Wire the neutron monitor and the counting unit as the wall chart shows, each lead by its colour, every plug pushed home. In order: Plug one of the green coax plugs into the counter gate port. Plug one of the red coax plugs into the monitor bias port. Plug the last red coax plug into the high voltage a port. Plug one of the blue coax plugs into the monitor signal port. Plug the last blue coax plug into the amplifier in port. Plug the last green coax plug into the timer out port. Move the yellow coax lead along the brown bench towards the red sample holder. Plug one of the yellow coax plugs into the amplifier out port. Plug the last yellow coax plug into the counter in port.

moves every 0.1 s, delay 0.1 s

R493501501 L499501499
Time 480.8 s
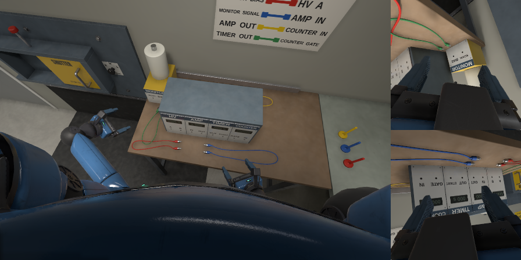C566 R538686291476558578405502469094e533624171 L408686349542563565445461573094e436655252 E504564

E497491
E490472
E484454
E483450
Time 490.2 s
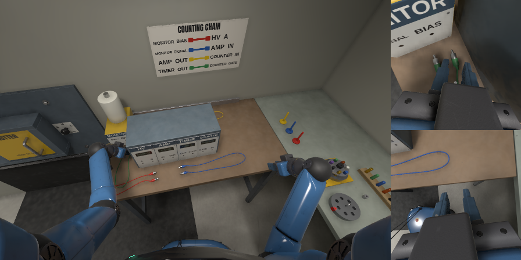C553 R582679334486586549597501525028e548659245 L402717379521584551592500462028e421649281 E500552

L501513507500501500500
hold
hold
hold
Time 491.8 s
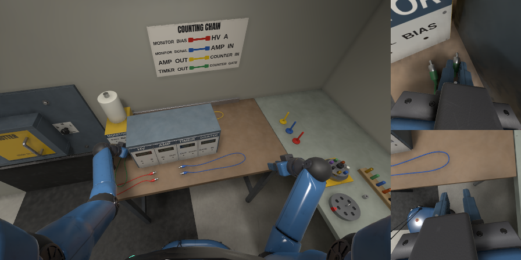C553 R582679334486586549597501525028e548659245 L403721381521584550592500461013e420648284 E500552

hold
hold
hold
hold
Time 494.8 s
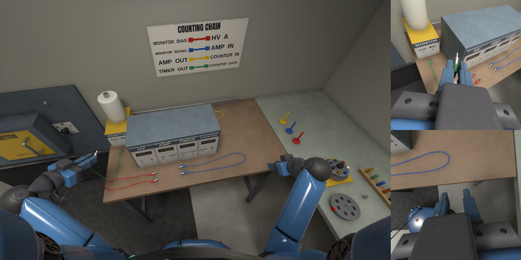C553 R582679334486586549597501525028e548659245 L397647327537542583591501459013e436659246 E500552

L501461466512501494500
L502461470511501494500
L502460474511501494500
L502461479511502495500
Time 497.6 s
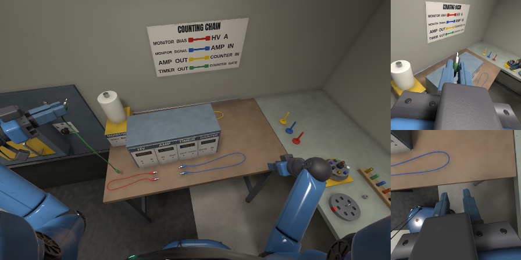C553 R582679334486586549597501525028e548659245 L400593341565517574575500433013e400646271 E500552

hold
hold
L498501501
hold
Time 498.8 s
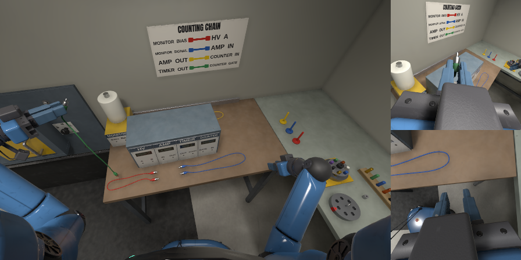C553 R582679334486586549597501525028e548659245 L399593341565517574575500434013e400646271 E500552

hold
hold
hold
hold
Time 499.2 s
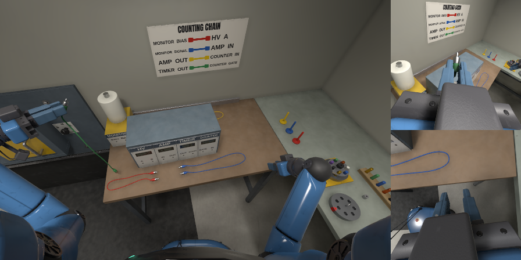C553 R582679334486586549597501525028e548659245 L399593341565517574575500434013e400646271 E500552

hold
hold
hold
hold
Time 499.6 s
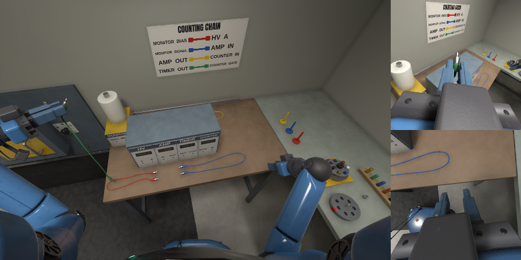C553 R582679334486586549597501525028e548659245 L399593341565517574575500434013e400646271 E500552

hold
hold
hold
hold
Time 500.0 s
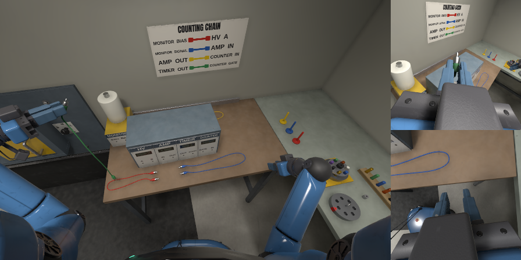C553 R582679334486586549597501525028e548659245 L399593341565517574575500434013e400646271 E500552

hold
hold
hold
hold
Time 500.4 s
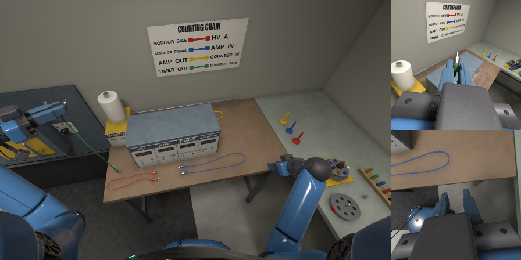C553 R582679334486586549597501525028e548659245 L399593341565517574575500434013e400646271 E500552

hold
hold
hold
hold
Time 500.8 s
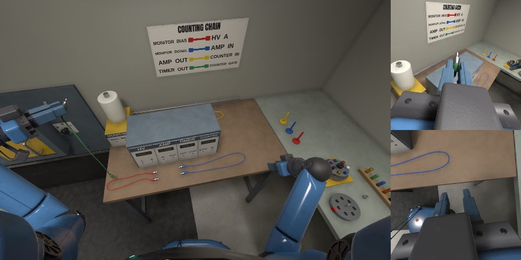C553 R582679334486586549597501525028e548659245 L399593341565517574575500434013e400646271 E500552

hold
hold
hold
hold
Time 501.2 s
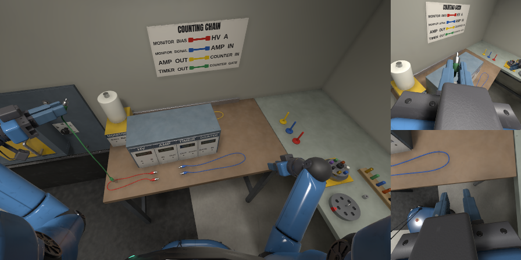C553 R582679334486586549597501525028e548659245 L399593341565517574575500434013e400646271 E500552

hold
hold
hold
hold
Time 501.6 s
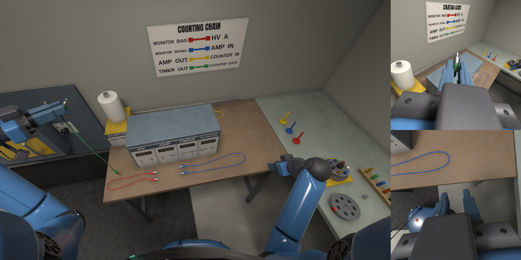C553 R582679334486586549597501525028e548659245 L399593341565517574575500434013e400646271 E500552

hold
hold
hold
hold
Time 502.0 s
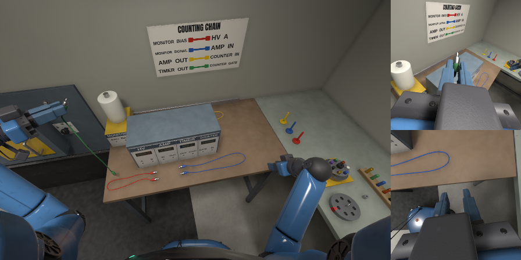C553 R582679334486586549597501525028e548659245 L399593341565517574575500434013e400646271 E500552

hold
hold
hold
hold
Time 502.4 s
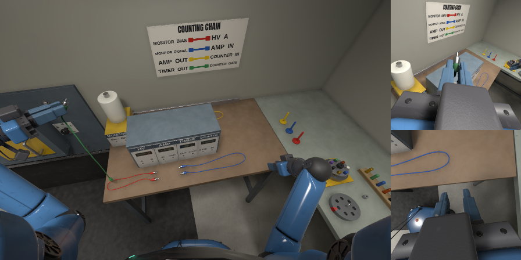C553 R582679334486586549597501525028e548659245 L399593341565517574575500434013e400646271 E500552

hold
hold
hold
L500502502499501499500
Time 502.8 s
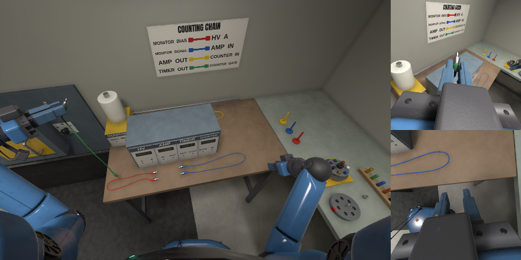C553 R582679334486586549597501525028e548659245 L399593341565517574575500434013e400646271 E500552

L502501502
L506501503500502500500
L510501503500503500500
L515501504500505500500
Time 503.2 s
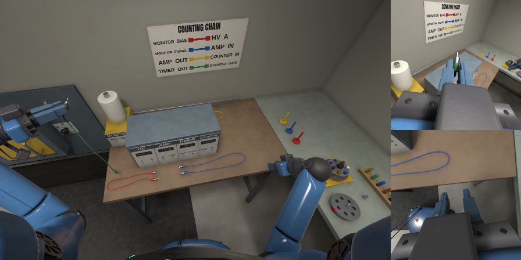C553 R582679334486586549597501525028e548659245 L403593341568517571573500431013e401646272 E500552

L519502505499506500500
L523502505499507501500
L527501505500508501500
L531501506500509500500
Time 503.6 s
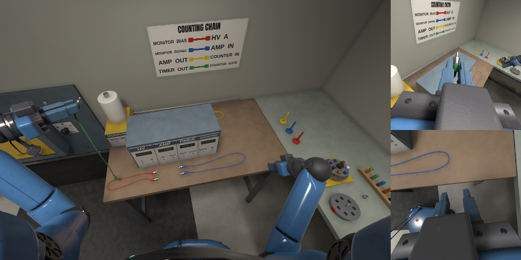C553 R582679334486586549597501525028e548659245 L414592342575518564565500424013e404646275 E500552

L535502507499509500500
L540502508499509500500
L544501508500509500500
L548501509500508501500
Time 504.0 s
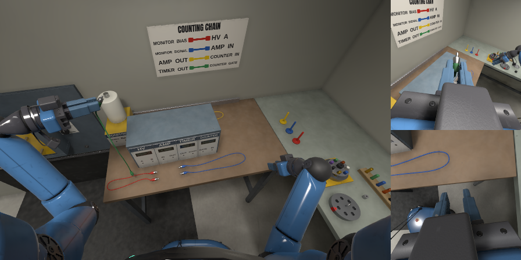C553 R582679334486586549597501525028e548659245 L432593345583519553554499416013e411647279 E500552

L550501509499507501500
L552501509499506500500
L553502510500504500500
L553502510500503501500
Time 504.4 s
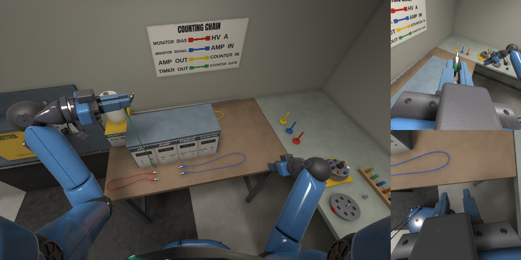C553 R582679334486586549597501525028e548659245 L453592348587520545546499411013e421648284 E500552

L552501510
L552501510499500501500
L552501510499500502500
L552501510499500502500
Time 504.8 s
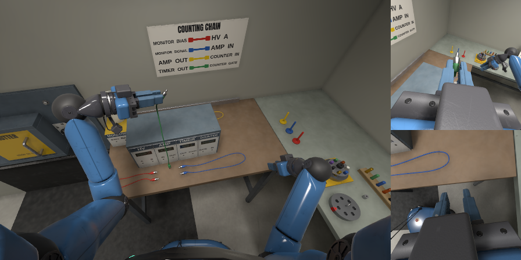C553 R582679334486586549597501525028e548659245 L477593352587523543544499410013e432648287 E500552

L552501511499499502500
L552501512499499502500
L552501512499499502500
L552501513499499502500
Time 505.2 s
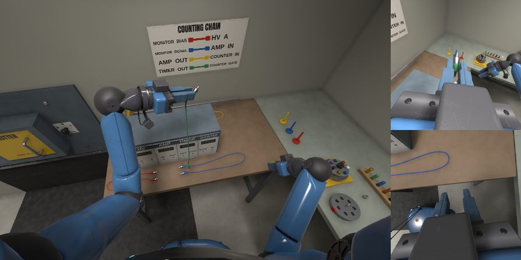C553 R582679334486586549597501525028e548659245 L504593356586527543545499410013e445646291 E500552

L552501514499499502500
L552500515499499502500
L551501516499499502500
L551501518499500502500
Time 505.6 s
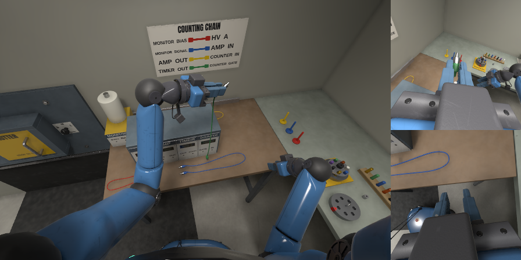C553 R582679334486586549597501525028e548659245 L525592361585530543545499411013e459641295 E500552

L550501520499500501500
L549501521499499501500
L549501522
L549501523
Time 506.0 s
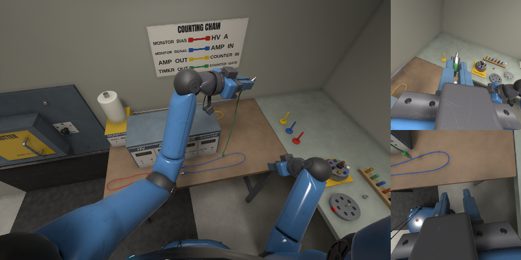C553 R582679334486586549597501525028e548659245 L551592370585533542545499411013e471633300 E500552

L549501525500499500500
L548501526
L546500527
L543501528
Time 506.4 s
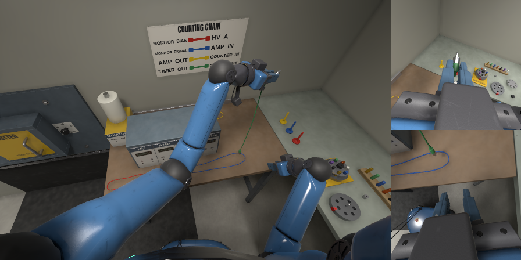C553 R582679334486586549597501525028e548659245 L571593378584533543545499411013e483621304 E500552

L539501528
L534501525
L528501521500498500500
L521501517
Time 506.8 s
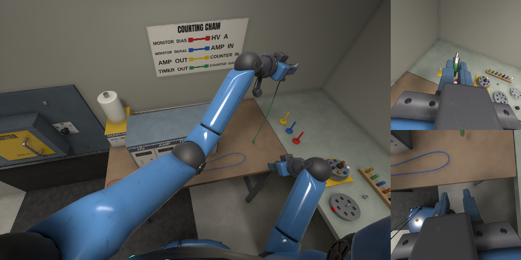C553 R582679334486586549597501525028e548659245 L590593389584533543546499411013e491606309 E500552

L514503513
L507507508500499500500
L500511504500497501500
L493516500499495502500
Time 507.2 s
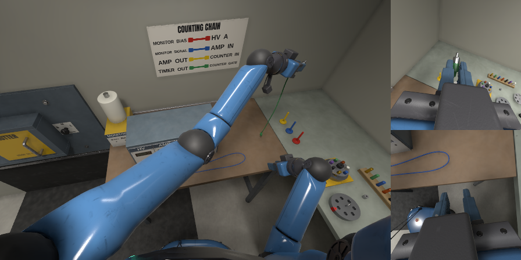C553 R582679334486586549597501525028e548659245 L595595392583533544547499412013e494601309 E500552

L487521496498494503500
L480527490497492504500
L474530486497490504500
L469534482496487505500
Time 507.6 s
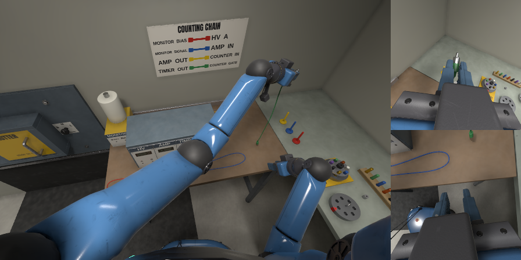C553 R582679334486586549597501525028e548659245 L587606388575540553558499419013e491614303 E500552

L465537480495486506500
L464539479494486506500
L463541479494486506500
L462542480494485506500
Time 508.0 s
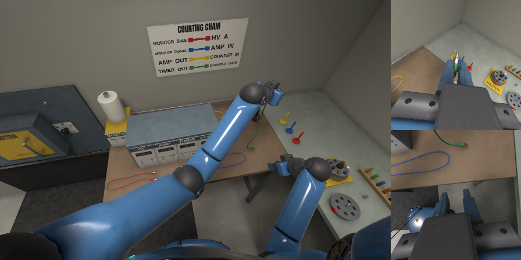C553 R582679334486586549597501525028e548659245 L572622378558550564574499433013e486631292 E500552

L462543482493485505500
L462543483493486505500
L460543484493486505500
L459543485492485504500
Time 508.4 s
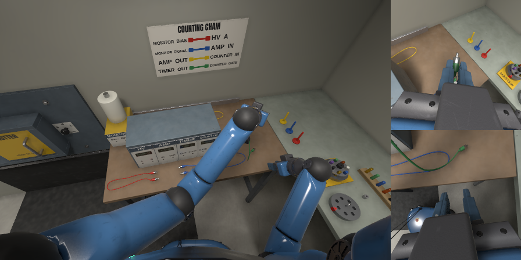C553 R582679334486586549597501525028e548659245 L558638371542559569585499448013e478642281 E500552

L460543486492485503500
L460544488492485504500
L460544489492485503500
L460545491491485502500
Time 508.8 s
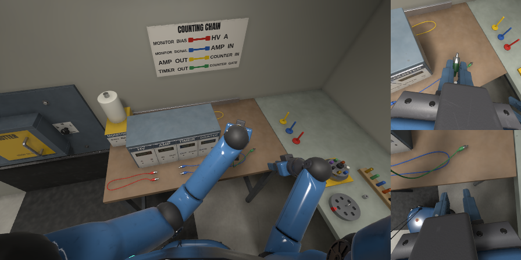C553 R582679334486586549597501525028e548659245 L540656364523569569595499469013e470649274 E500552

L462545492491485502500
L465545494491484502500
L468546495492484501500
L472546497493485501500
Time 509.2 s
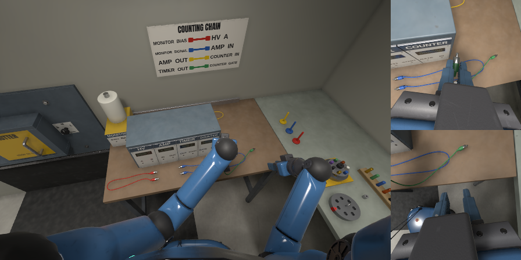C553 R582679334486586549597501525028e548659245 L525676361506578563600499492013e464652270 E500552

L475545498494486500500
L478544498495488500500
L481542498496490500500
L485536499497492499500
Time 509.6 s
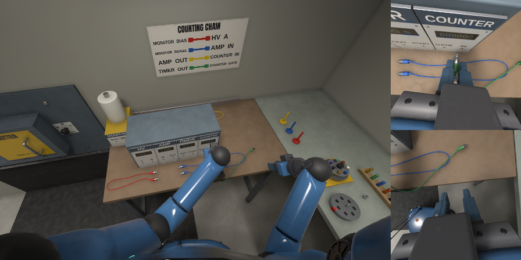C553 R582679334486586549597501525028e548659245 L514695359493583556599500513013e462653269 E500552

L488529500499494499500
L492521500499496500500
L495513500
hold
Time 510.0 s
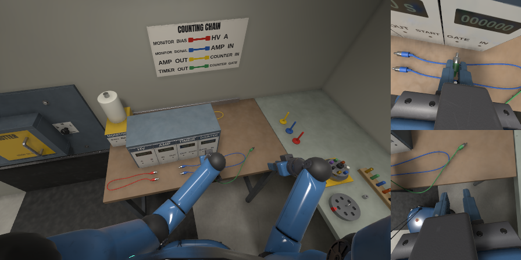C553 R582679334486586549597501525028e548659245 L510706359489584553598500521013e461653269 E500552

L498502500
L499501501
hold
L499502502
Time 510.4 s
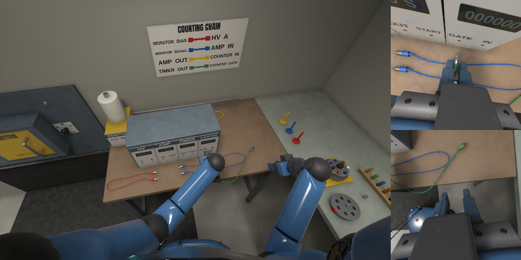C553 R582679334486586549597501525028e548659245 L510707359489584553598500521013e461653269 E500552

L498505506
L497508511
L496510512500499500500
L496509511
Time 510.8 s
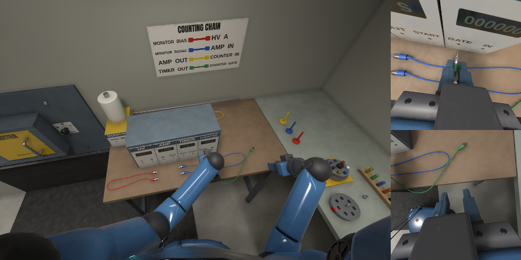C553 R582679334486586549597501525028e548659245 L509710362488584553598500521013e462652271 E500552

L497505509
L498502507
L497501506
L497501506
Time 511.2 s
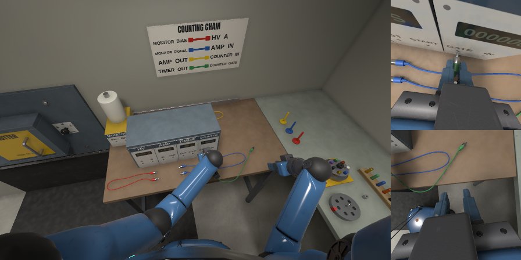C553 R582679334486586549597501525028e548659245 L508710365489584553598500522013e463651273 E500552

L498501506
L498502506
L497502508
L497501509
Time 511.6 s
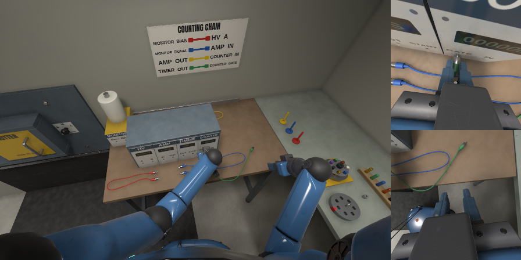C553 R582678335486586549597501525028e548660245 L508711367489584553598500521013e463651275 E500552

L497501510
L497501511
L497501511
L497501510
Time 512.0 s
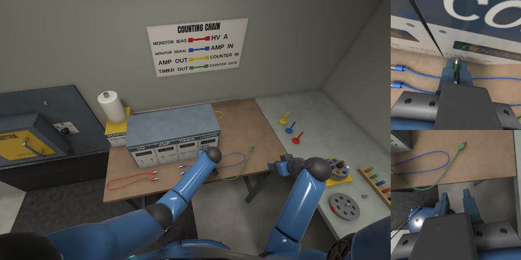C553 R582678335486586549597501525028e548660246 L508711368489585552598500521013e464650277 E500552

hold
hold
hold
L498501505501500500500
L499501501
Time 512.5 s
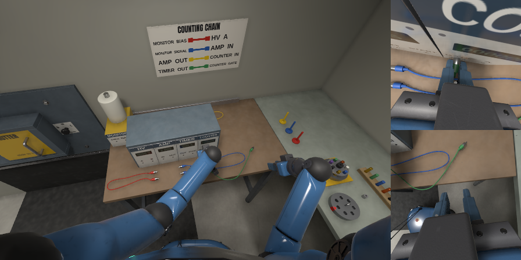C553 R582678335486586549597501525028e548660246 L508710369489585552598500521013e464650277 E500552

L500502500500500500500
L499502500500500500515
L499502500500500500513
hold
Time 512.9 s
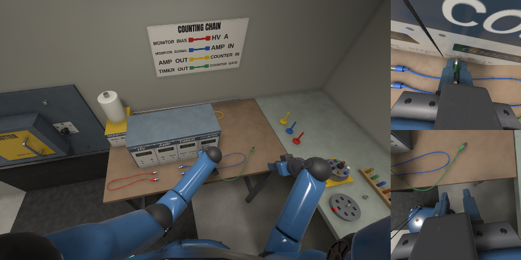C553 R582679334486586549597501525028e548659245 L508710368489585552598500521013e464650276 E500552

hold
L499501501
hold
L499500500
L500492495
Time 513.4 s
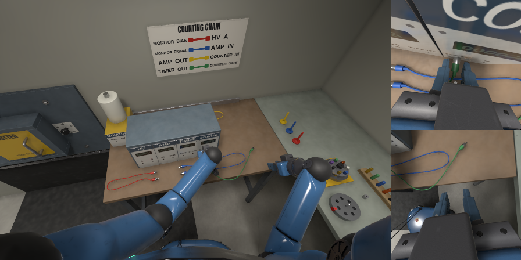C553 R582679334486586549597501525028e548659245 L508710368489585552598500521026e464650276 E500552

L501484490
L497481487500502499500
L491484487500504499505
L480491489499507500500
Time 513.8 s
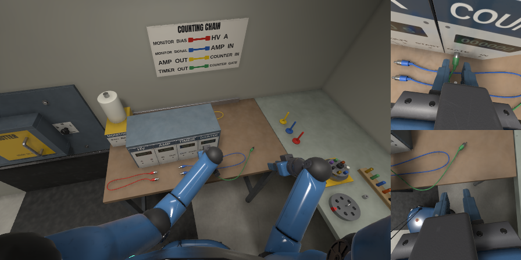C553 R582679334486586549597501525028e548659245 L507702362491585552598499518026e460653270 E500552

L470498491499511500500
L461502491499514500500
L456503491499516500500
L453504489499516500497
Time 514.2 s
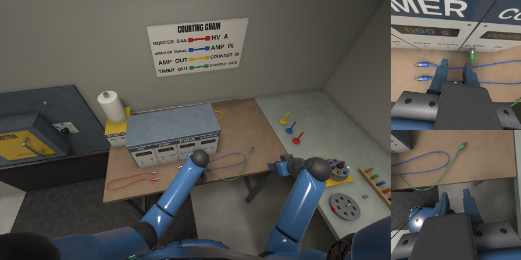C553 R582679334486586549597501525028e548659245 L491701357502586552600499498031e448658259 E500552

L452503488499517501500
L452503488499517501500
L453504489498517501500
L452504489498517501500
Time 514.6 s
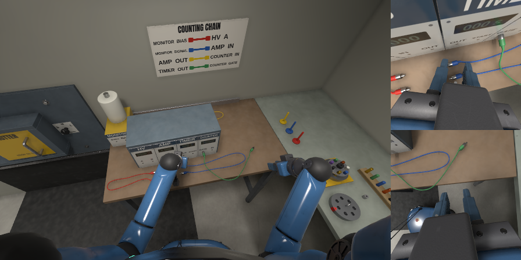C553 R582679334486586549597501525028e548659245 L471702352514587548596499472028e440659248 E500552

L451504489499517501500
L452504489499518501500
L453503488499517501500
L456502489499516501500
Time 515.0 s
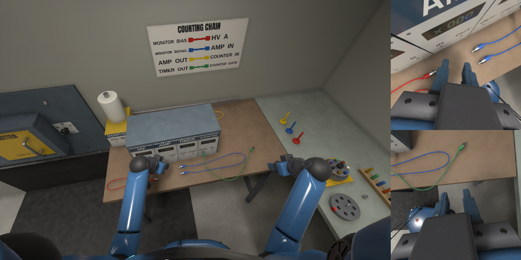C553 R582679334486586549597501525028e548659245 L452703347525587542587499451028e440659244 E500552

L461502491499514501500
L469506494499511501500
L477512496499508502500
L486517498499505501500
